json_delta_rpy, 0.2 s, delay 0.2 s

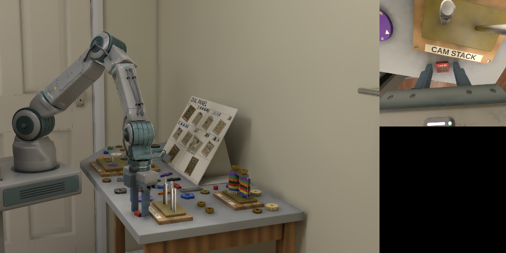R 133 -509 18, 0 0 -100, -6 -100 0, 43. Base. Camera -708 -1624 513, 67 72 -18, 74 -68 1

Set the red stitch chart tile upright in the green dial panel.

{"arm": {"grip": 0.03}}
